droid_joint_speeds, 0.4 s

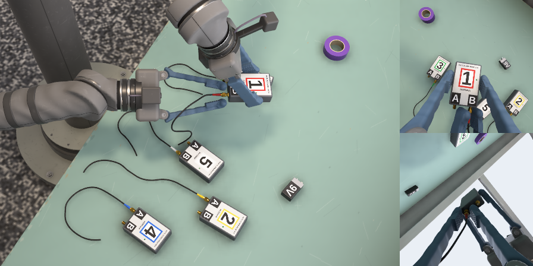R joints 29 27 -51 103 -156 18 -142, 603 52 168, 65 76 -8, -62 59 52, 16. L joints 93 17 -101 83 108 -112 -28, 632 111 174, 28 32 -91, 75 -66 0, 53. Camera 952 -343 1081, -31 31 -90, 69 72 1

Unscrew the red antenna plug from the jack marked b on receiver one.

[-0.33, -0.33, 0.53, 0.00, 0.63, 0.41, 0.88, 0.87, 0.00, 0.00, 0.00, 0.00, 0.00, 0.00, 0.00, 0.65]
